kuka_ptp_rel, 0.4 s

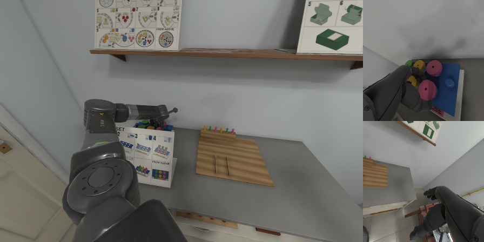R joints 126 50 -63 104 96 -115 55, 351 -233 588, 0 0 -100, 100 0 0, 96, tips 15 -12 123, 21 106 124, 4 106 125, -13 107 122, -28 104 102. L joints 83 85 -106 82 52 -67 98, 356 691 111, 0 0 -100, -8 -100 0, 58, tips 15 -10 125, 24 -83 125, 6 -83 125, -10 -40 62, -22 -39 56. Torso joints 394. Base. Head 50 35. Camera 46 70 663, 52 63 -58, 77 -64 0

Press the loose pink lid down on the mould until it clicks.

L: PTP_REL {A1 1.17, A2 0.53, A3 1.48, A4 0.95, A5 0.12, A6 -2.33, A7 -1.38}
L: GRIP(58.8)
L: SET_ring({ring_x 0.0, ring_y -0.2, ring_z 2.2})
L: SET_little({little_x -0.4, little_y -0.2, little_z 1.0})
